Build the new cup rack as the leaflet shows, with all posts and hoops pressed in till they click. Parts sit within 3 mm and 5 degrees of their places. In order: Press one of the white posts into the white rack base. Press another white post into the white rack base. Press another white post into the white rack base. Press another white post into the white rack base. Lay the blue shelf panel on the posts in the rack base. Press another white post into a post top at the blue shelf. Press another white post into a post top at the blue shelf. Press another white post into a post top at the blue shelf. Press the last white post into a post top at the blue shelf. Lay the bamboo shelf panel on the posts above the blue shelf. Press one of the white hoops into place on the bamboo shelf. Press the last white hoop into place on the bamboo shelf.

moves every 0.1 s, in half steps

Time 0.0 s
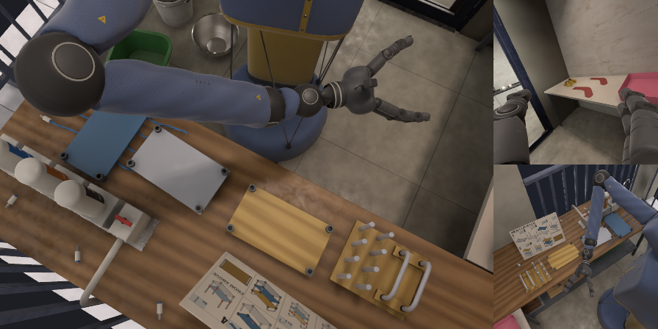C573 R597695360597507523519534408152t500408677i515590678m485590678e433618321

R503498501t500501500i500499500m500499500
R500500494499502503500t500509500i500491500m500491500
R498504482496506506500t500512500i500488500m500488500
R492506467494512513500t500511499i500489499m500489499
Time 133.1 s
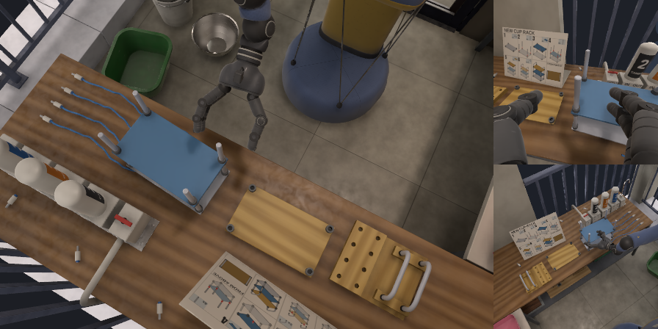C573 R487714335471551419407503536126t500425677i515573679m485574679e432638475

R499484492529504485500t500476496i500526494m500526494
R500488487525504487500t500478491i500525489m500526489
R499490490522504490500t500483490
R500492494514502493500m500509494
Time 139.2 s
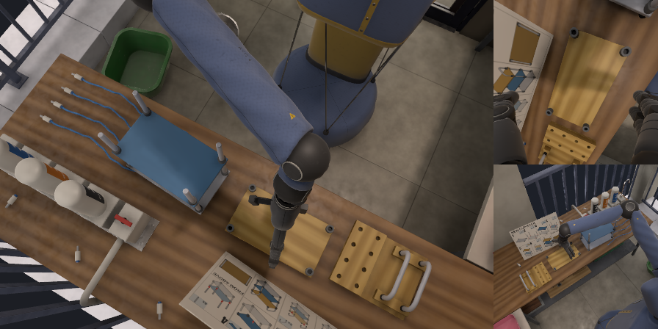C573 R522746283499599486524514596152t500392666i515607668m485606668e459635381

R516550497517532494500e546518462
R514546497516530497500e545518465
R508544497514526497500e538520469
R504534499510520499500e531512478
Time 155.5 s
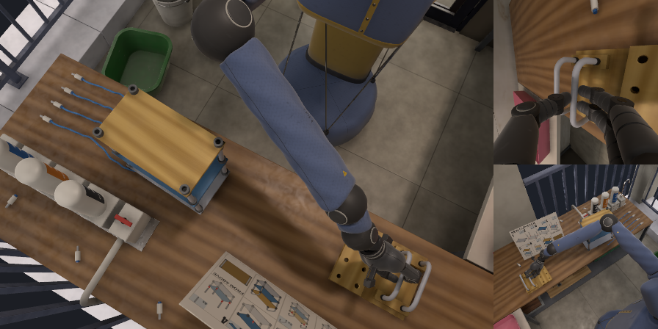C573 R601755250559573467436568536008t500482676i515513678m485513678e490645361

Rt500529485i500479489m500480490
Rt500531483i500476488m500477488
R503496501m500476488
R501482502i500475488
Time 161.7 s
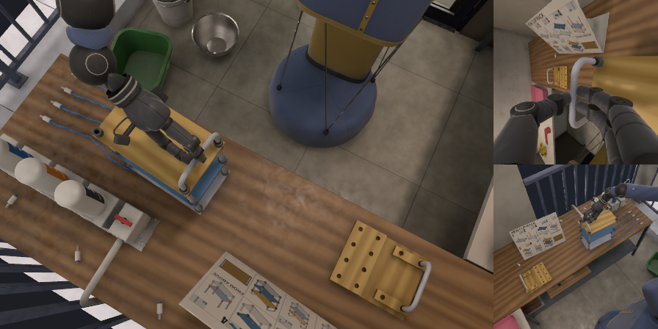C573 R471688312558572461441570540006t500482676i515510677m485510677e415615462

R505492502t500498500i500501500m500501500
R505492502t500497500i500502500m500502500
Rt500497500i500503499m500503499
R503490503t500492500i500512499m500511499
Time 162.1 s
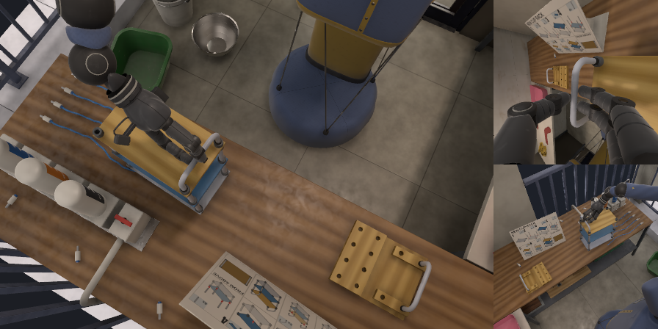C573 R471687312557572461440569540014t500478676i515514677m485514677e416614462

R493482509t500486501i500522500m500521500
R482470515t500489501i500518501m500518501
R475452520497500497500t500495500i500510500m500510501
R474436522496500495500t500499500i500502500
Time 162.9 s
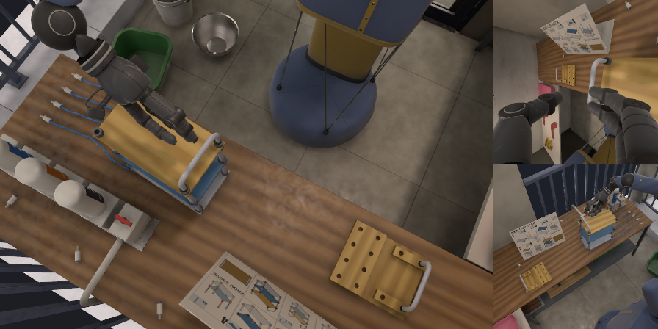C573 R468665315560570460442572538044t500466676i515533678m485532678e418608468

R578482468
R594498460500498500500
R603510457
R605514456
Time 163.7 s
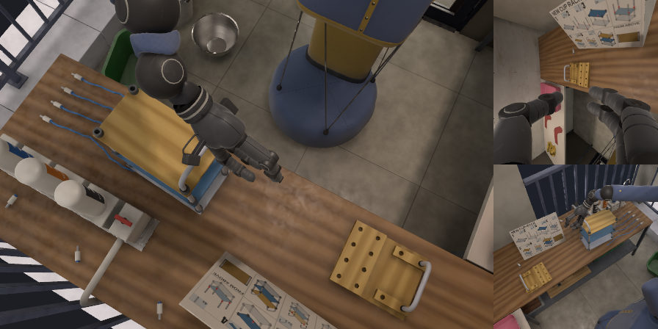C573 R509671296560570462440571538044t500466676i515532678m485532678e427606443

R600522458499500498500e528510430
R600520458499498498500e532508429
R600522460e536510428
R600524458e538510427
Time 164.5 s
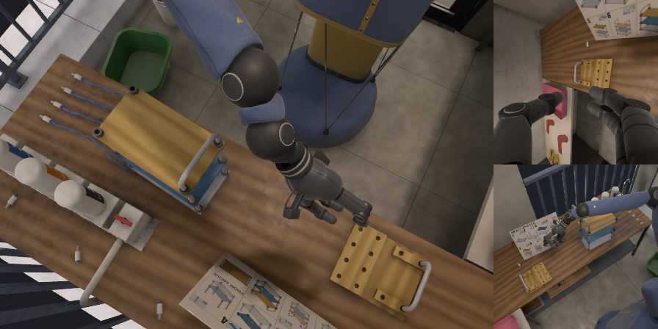C573 R551684277561570463440571536044t500466676i515532678m485532678e445608410

R587550458e547530428
R584556462499500498500e545534431
R583562464e545538431
R578568462
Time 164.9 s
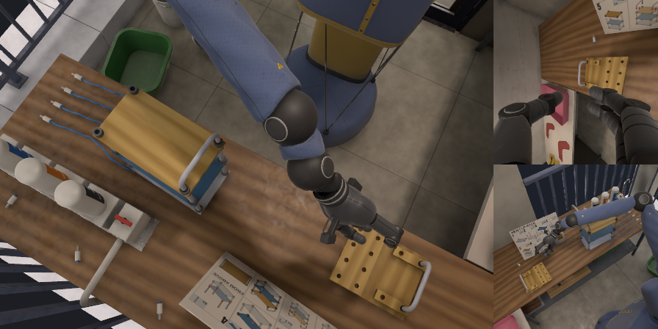C573 R569697268562570464440571536044t500466676i515532678m485532678e456614395

R574574463498500501500
R568576465498498501500
R567580468
R564582466
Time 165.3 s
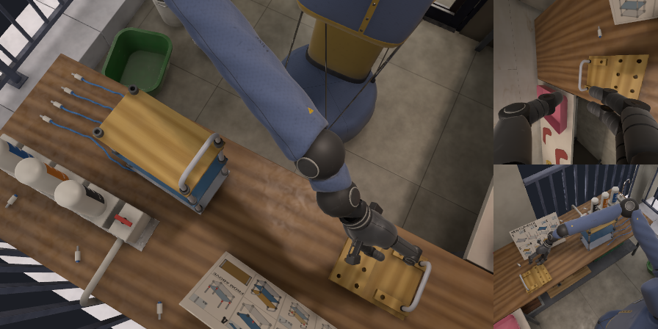C573 R584715260562570465439571535044t500466676i515532678m485532678e466624381

R563582467e551556446
R563582469500500500500e555558446
R563582467e556562448
R563580467e557564450
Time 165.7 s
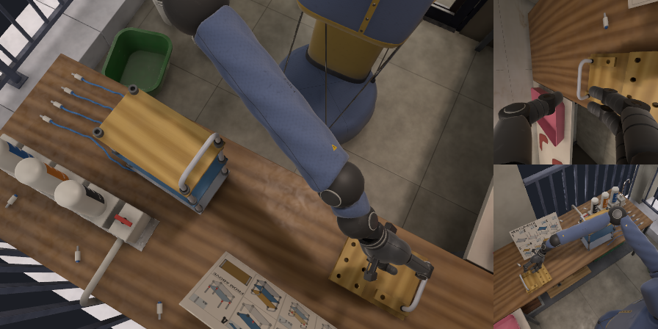C573 R597733253562570465439571535044t500466676i515532678m485532678e478636369

R559578468498498501500e560564453
R556572472499498503500
R543552478502500506500
R529532487503502508500
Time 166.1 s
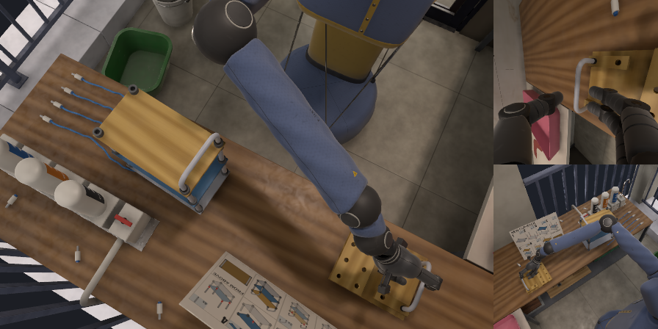C573 R607747247561572467437569535044t500466676i515532678m485532678e491646361

R515514495502502506500
R504504499
R501498502501500502500
hold
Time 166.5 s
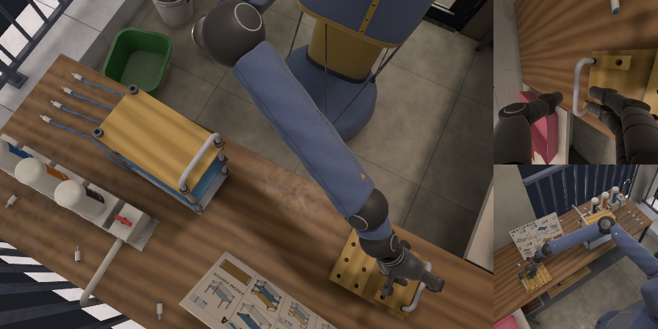C573 R608748246559574467436568536044t500466676i515532678m485532678e495646359

R501498502
hold
hold
hold
R501498502
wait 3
R508506497t500505500i500496500m500496500
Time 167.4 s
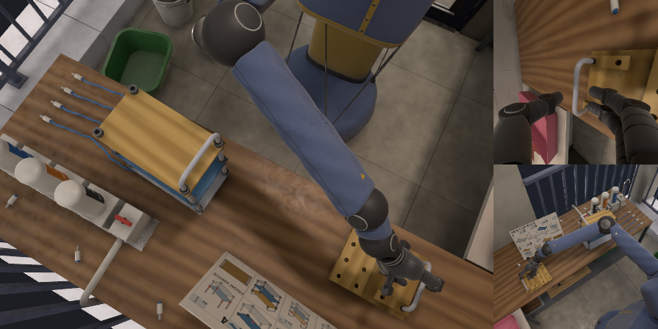C573 R608748246559574467436568536044t500466676i515532678m485532678e495646359

R517516494
R524524491t500505500i500496500m500496500
R524524489t500505500i500496500m500496500
R520520491498500501500t500505500i500496500m500496500
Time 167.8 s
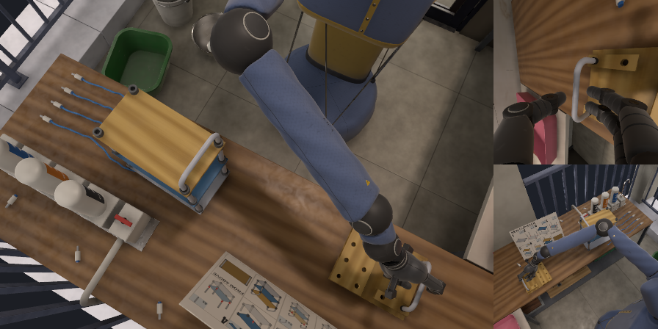C573 R612753244559574468436567536033t500472676i515528678m485528678e499650357

R515514495t500505500i500496500m500496500
Rt500505500i500496500m500496500
R503500501t500505500i500496500m500496500
Rt500505500i500496500m500496500
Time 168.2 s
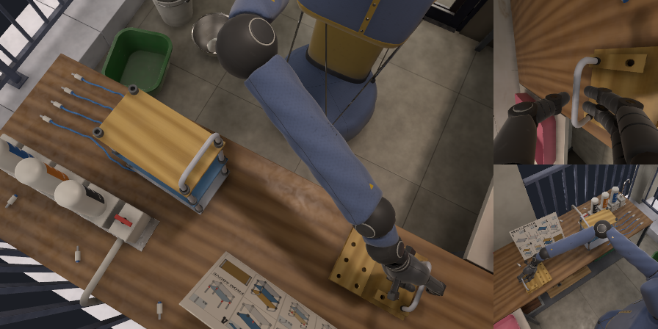C573 R614755243559574467436568536021t500479676i515523678m485523678e501652356

Rt500505500i500496500m500496500
Rt500505500i500496500m500496500
Rt500505500i500496500m500496500
Rt500502500i500496500m500496500
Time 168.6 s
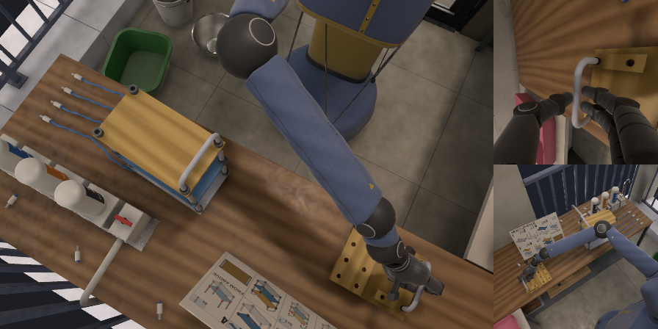C573 R614755243559574467436568536011t500485677i515518678m485518678e501652356

Rt500499500i500496500m500496500
Rt500505498i500497499m500497499
Rt500519491i500489495m500489495
Rt500530484i500480491m500480491
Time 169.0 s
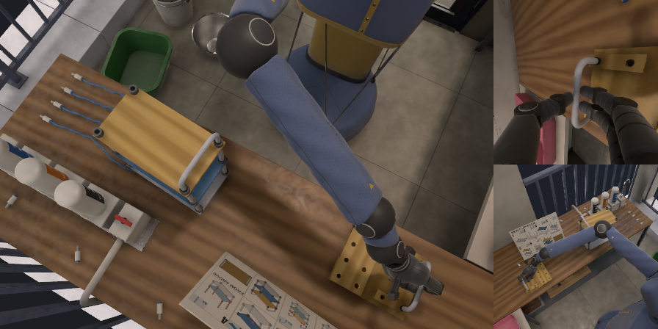C573 R614755243559574467436568536007t500486676i515516678m485516677e501652356

Rt500531482i500477489m500477489
R501496502t500530483i500476489
R501482502
R500464500t500529484m500476489
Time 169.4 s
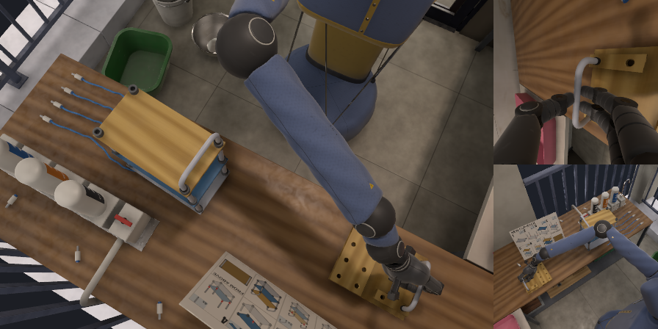C573 R614754243559574467436568536006t500488675i515516677m485516677e501651357

R490446501499500498500
R478432504499500496500
R459420504499500496500
R446410504
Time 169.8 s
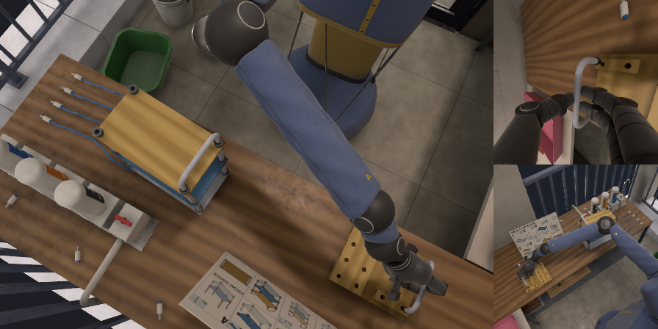C573 R609741244560572466437569536006t500488675i515516677m485516677e495644360

R436406504e458446530
R434412506500500500500e460448531
R434412505
R431414503
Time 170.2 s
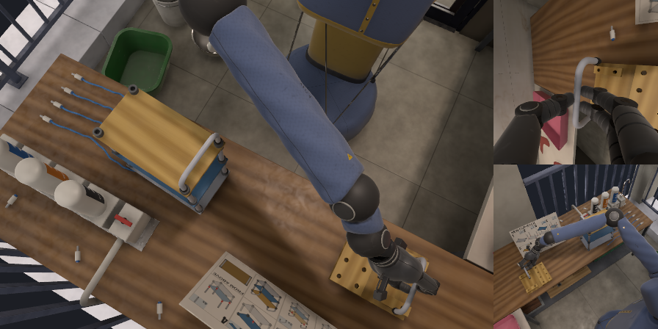C573 R594721245560572465438570535006t500488675i515516677m485516677e485632368

R431414503
R432414505500502500500
R431414508
R429418510
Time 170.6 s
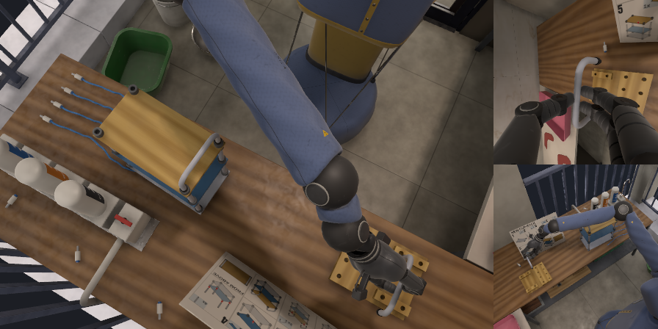C573 R579703246560572465438570536006t500488675i515516677m485516677e476622376

R426420514
R424428519
R420432524
R416440532e456468550
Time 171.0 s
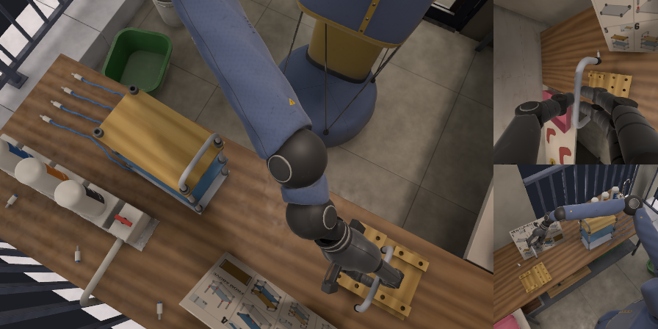C573 R562688250560572465438570536006t500488675i515516677m485516677e467614387

R414446539501502502500
R414452544
R413460548
R413468554
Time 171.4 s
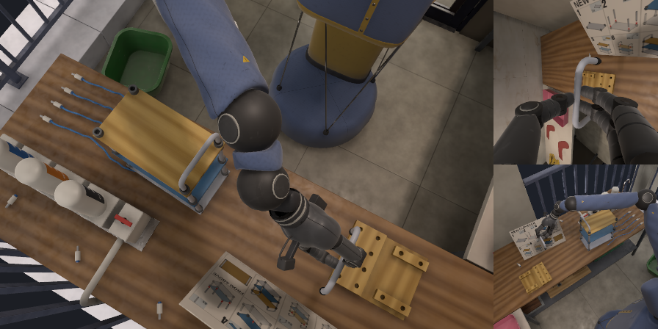C573 R542678259559572464438570537006t500488675i515516677m485516677e455607400

R413474559
R413478561
R416480562
R416484562
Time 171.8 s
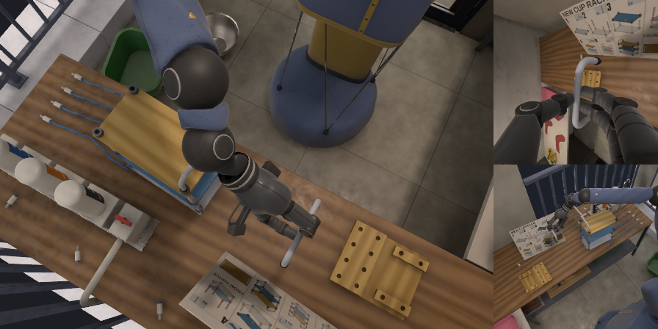C573 R523673272559572464438570537006t500488675i515516677m485516677e442605416

R416484562502502499500e453494572
R414482563
R414482563
R414484563
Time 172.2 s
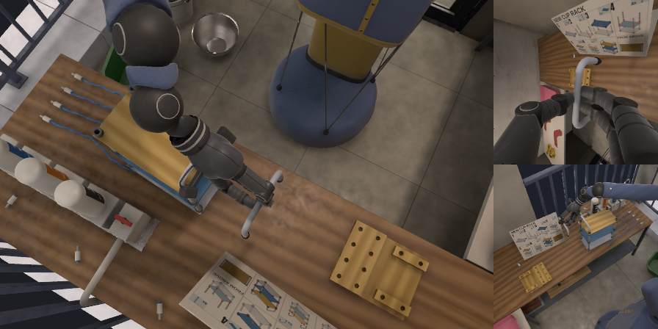C573 R503670286559571463439570537006t500488675i515516677m485516677e432604433

R415482560501500502500
R416482562
R414482563
R414480563t500528485
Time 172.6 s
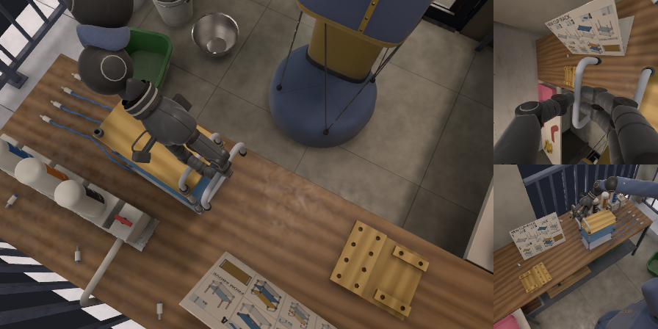C573 R484667300559572463439570537006t500488675i515516677m485516677e425604450

R414482563e481496566
R416482562e485496565
R414482563501500502500e484498563
R414484563e480512556
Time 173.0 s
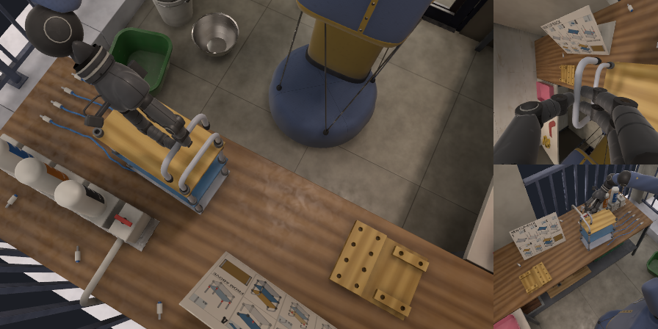C573 R465663314559572462439570537006t500488675i515516677m485516677e421604465

R414482563e478518552
R413484561503502501500e480522545
R415482560e485516541
R414482563e486516539
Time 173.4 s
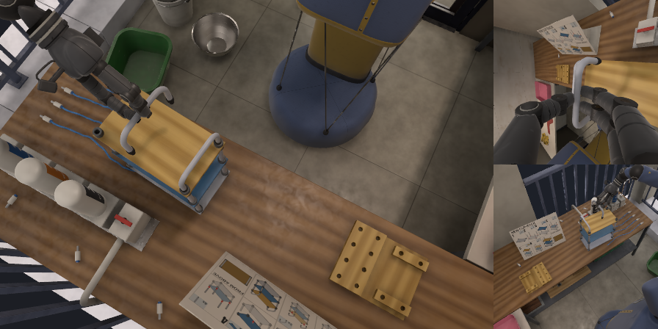C573 R446660328558572462440570538006t500488675i515516677m485516677e417608477

R414486563e489516534
R413492561501500502500e488518526
R417502559e487524522
R424514555e488522515
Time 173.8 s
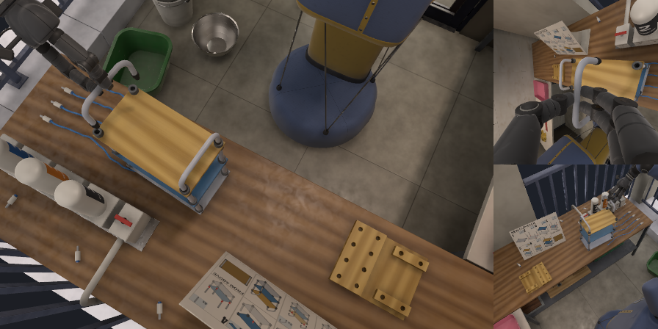C573 R427659341558572461440570538006t500488675i515516677m485516677e413613486

R448532538
R473548520503500501500
R492568507e481540500
R501578502504500505500e477552495
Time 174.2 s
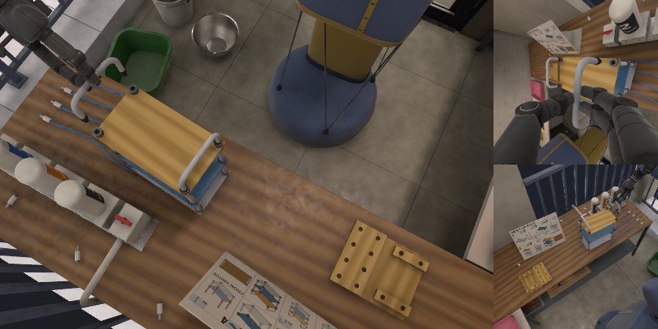C573 R419670347558572462439569539006t500488675i515516677m485516677e410620489

R502566499505500507500e486534490
R502544499505500509500
R504516501
hold
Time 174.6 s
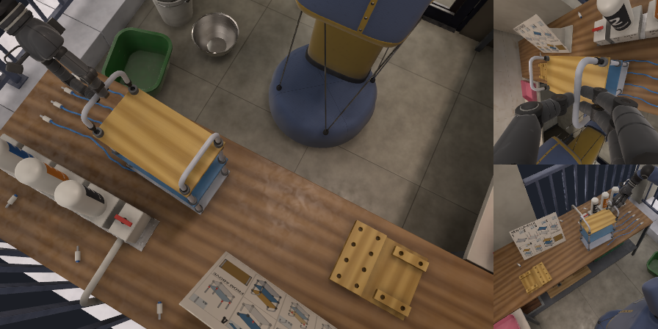C573 R418681347555576464436565541006t500488675i515516677m485516677e409624487

hold
hold
Rt500527485i500475488m500475488
hold
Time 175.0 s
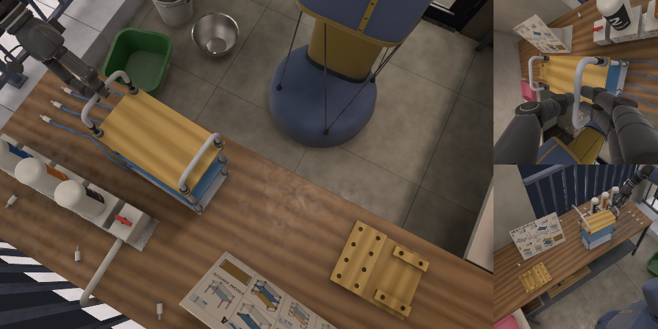C573 R418681347554576464436565541006t500488675i515516677m485516677e409624487

R506496500
hold
hold
R504496501
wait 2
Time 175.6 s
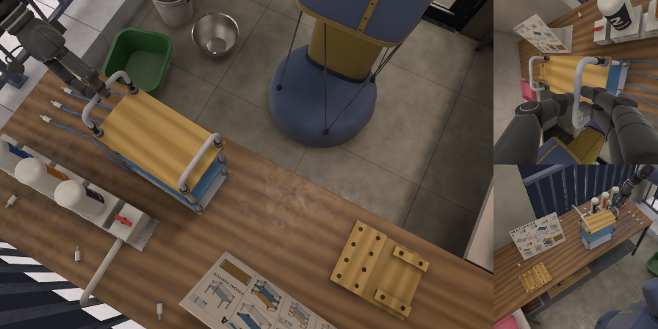C573 R419681347554576464436565541006t500488675i515516677m485516677e409624487

R504502501501502502500
R506508500503504503500
R506510500
R504510501
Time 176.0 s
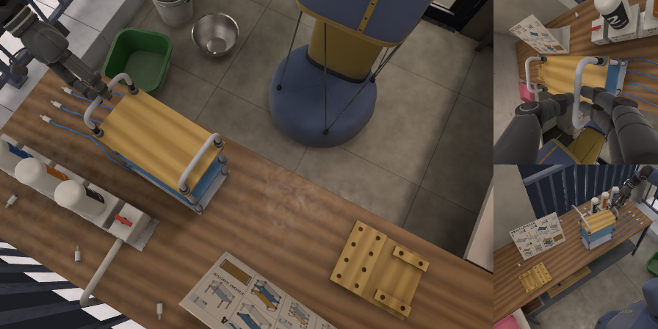C573 R419684347553577464436564543006t500488675i515516677m485516677e408624487

R503512501
R503512501
hold
hold
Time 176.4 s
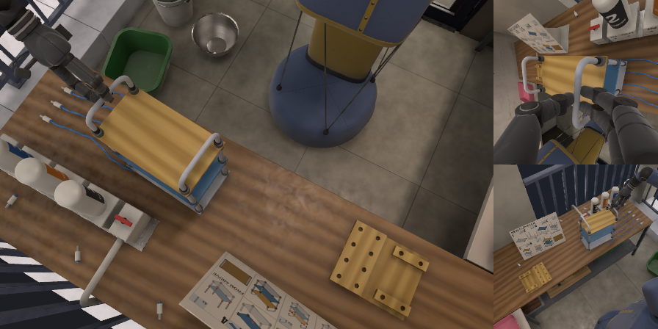C573 R419686347553577464436564543006t500488675i515516677m485516677e408625487

hold
R504504501
R503512501
R503518501
R503518501
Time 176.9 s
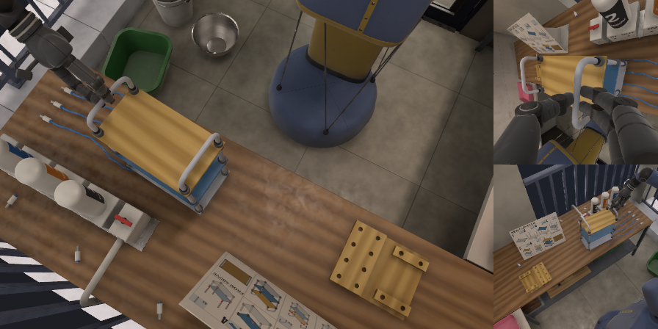C573 R419688347553577464436564543006t500487676i515515677m485515677e407626488

R503522501
R502524499t500531482i500479490m500479490
hold
hold
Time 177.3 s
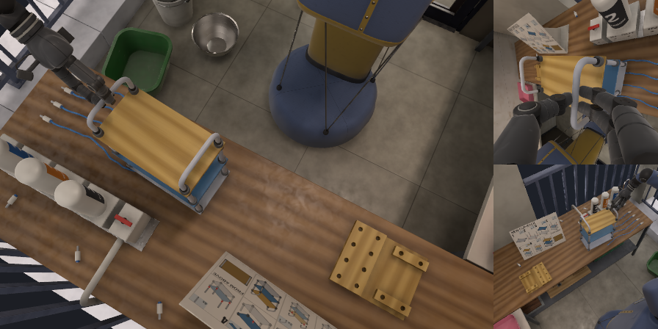C573 R419688347553577464436564542005t500485676i515513676m485513676e407627487

R504520501
hold
R504516501t500525488i500485494m500485494
R504504501t500509497i500495499m500495499
R504490501t500499500i500501500m500501500
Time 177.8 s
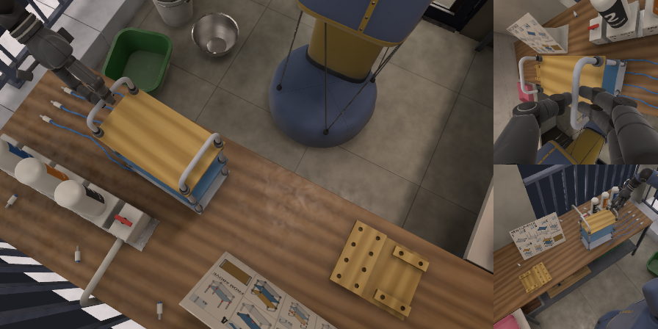C573 R419688347553577464436564543007t500484676i515513676m485513676e407627487

R506488500t500498500i500502500m500502500
R507490502t500497499i500503499m500503499
Rt500496500i500503500m500503500
R503490503t500487500i500514501m500514501
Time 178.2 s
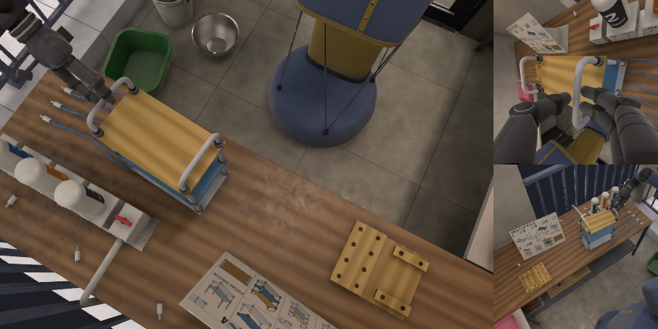C573 R419687347553577464436564543017t500479676i515519676m485519676e407627487

R496484506t500480501i500526501m500525501
R490474512t500474501i500530501m500530501
R482458521t500473501i500528501m500528501
R478446529t500473500i500525501m500526501
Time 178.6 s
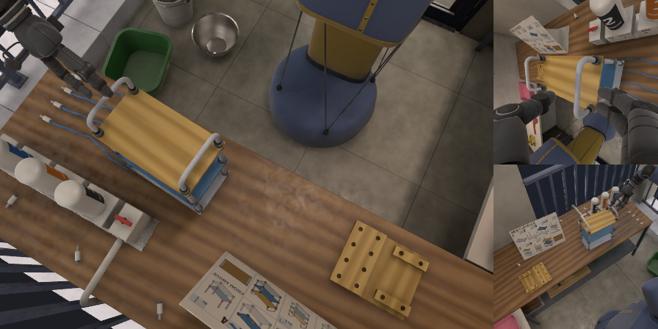C573 R416681350553577464436564543081t500448677i515552678m485552678e408624489

R484436533t500480499i500517500m500517500e515466512
R489434536t500489499
R494434536
R493442534
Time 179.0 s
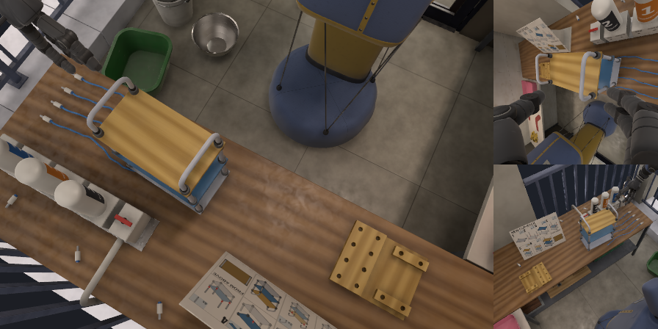C573 R413667357553577464436564543109t500434676i515565678m485565678e411618493

R495454527
R498470518
R503484508
R503492503
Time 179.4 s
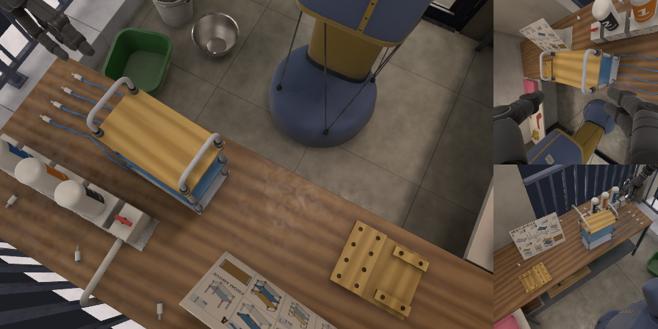C573 R412662361553577464436564543109t500433676i515565678m485565678e413614494

hold
hold
hold
hold
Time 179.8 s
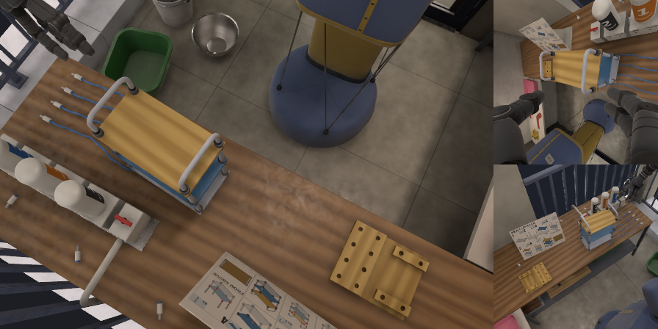C573 R412662361553577464436564543109t500433676i515565678m485565678e413614494

hold
hold
hold
hold
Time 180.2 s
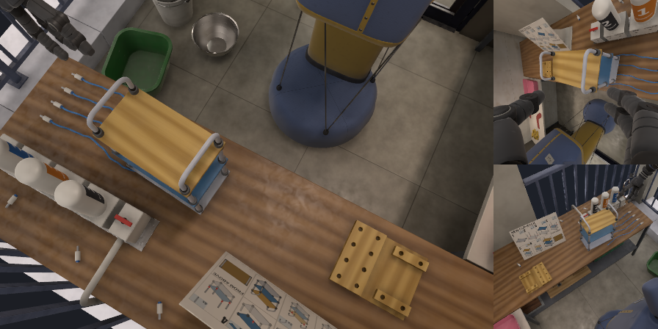C573 R412662361553577464436564543109t500433676i515565678m485565678e413614494

done
